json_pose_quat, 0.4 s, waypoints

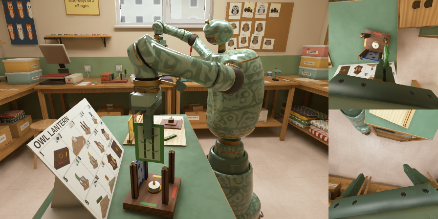R 504 -341 396, 1 2 -100, 82 57 2, 110. L 387 700 250, 0 0 -100, 12 99 0, 3. Base. Camera 289 1186 481, 11 -94 -31, -99 -11 0
{"right": {"position": [0.504, -0.341, 0.396], "rotation": [0.000, 0.462, 0.887, 0.009], "gripper": 0.110}, "left": {"position": [0.387, 0.700, 0.250], "rotation": [0.001, -0.062, -0.998, 0.000], "gripper": 0.003}, "base": [0.000, 0.000, 0.000]}

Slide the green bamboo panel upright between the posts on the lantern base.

{"left": {"position": [0.389, 0.701, 0.238], "rotation": [-0.003, -0.058, -0.998, -0.002], "gripper": 0.000}}
